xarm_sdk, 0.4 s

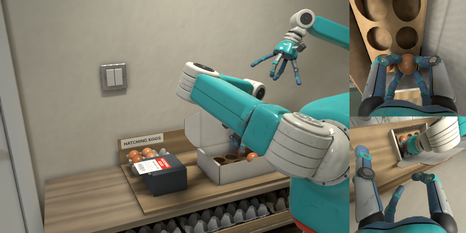R 489 -131 1169, 6 49 -87, 91 33 25, 126, tips 0 -90 114, 20 0 123, 0 92 112, -20 0 123. L 466 16 933, 12 -2 -99, 79 61 8, 33, tips 0 24 122, 24 0 122, 0 -23 122, -22 0 122. Camera -304 722 1387, 83 -46 -31, -49 -87 -3
right.set_servo_cartesian([489.0, -130.6, 1169.3, 163.8, -25.3, 116.8])
right.set_gripper_position(850)
right.move_thumb(0.0, -90.4, 113.5)
right.move_index(19.6, 0.0, 123.0)
right.move_middle(0.0, 91.9, 111.6)
right.move_ring(-20.1, 0.0, 123.2)
left.set_servo_cartesian([465.9, 15.5, 932.5, 175.4, 4.9, 127.4])
left.set_gripper_position(223)
left.move_thumb(0.0, 23.6, 122.3)
left.move_index(24.0, 0.0, 122.2)
left.move_middle(0.0, -22.9, 122.5)
left.move_ring(-22.4, 0.0, 121.8)

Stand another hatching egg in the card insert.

right.move_thumb(0.0, -90.8, 113.8)
right.move_index(20.4, 0.0, 123.3)
right.move_middle(0.0, 91.7, 111.7)
right.move_ring(-20.2, 0.0, 123.2)
left.set_servo_cartesian([466.5, 15.9, 923.5, 175.4, 4.9, 127.5])
left.set_gripper_position(125)
left.move_thumb(0.0, 14.1, 118.7)
left.move_index(8.9, 0.0, 116.5)
left.move_middle(0.0, -7.7, 116.4)
left.move_ring(-8.5, 0.0, 116.1)
